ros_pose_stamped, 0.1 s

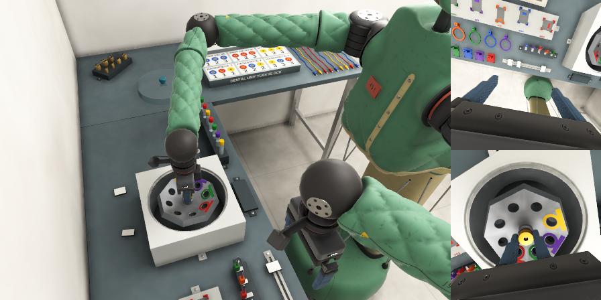R 765 10 127, 0 0 -100, -20 -98 0, 29. L 609 377 350, 0 0 -100, 0 -100 0, 110. Base. Camera 853 607 947, -23 -65 -73, -95 31 2
right_pose: {position: {x: 0.7648, y: 0.0104, z: 0.1271}, orientation: {x: 0.995, y: -0.099, z: -0.001, w: 0.000}}
right_gripper: {position: 0.0286}
left_pose: {position: {x: 0.6093, y: 0.3769, z: 0.3501}, orientation: {x: 1.000, y: 0.000, z: -0.001, w: 0.001}}
left_gripper: {position: 0.1100}
base: {forward: 0.0000, left: 0.0000, turn_left: 0.000}

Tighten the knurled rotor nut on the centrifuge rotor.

right_pose: {position: {x: 0.7646, y: 0.0110, z: 0.1278}, orientation: {x: 0.943, y: -0.333, z: -0.001, w: 0.001}}
right_gripper: {position: 0.0004}
left_pose: {position: {x: 0.6092, y: 0.3771, z: 0.3499}, orientation: {x: 1.000, y: 0.000, z: -0.001, w: 0.000}}
base: {forward: 0.0001, left: 0.0000, turn_left: 0.000}
